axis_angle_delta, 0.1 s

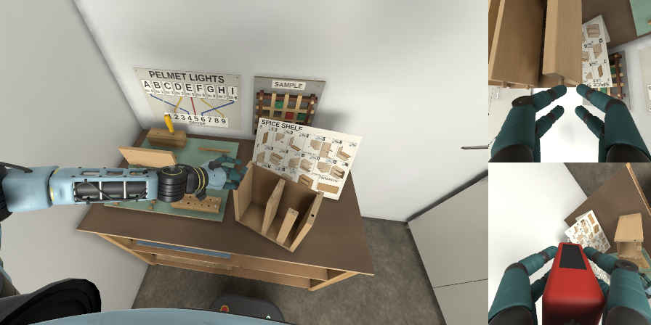R 361 -401 628, 63 1 -78, -59 65 -48, 33, tips 20 -23 130, 19 26 130, -19 23 130, -19 -25 131. L 478 76 316, 62 -62 -49, 70 71 -1, 13, tips 18 17 131, 19 -12 128, -19 -16 131, -19 16 131. Base. Head 8 52. Camera 121 7 817, 61 9 -79, 14 -99 0

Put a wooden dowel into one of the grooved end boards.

right position: 0.2 0.1 0.1; rotation: -0.49 0.87 0.00 0.2; gripper: 1.9; thumb: -0.2 3.6 -2.0; index: -0.1 -5.5 -4.6; middle: -0.1 -5.1 -4.1; ring: -0.1 5.4 -4.5
left position: 0.2 0.2 -1.3; rotation: 0.96 0.09 0.27 0.8; gripper: 2.6; thumb: 0.0 0.0 0.0; index: 0.0 -1.2 0.5; middle: 0.0 0.0 0.0; ring: 0.0 -0.1 0.0
base: 0.0 0.0 0.0
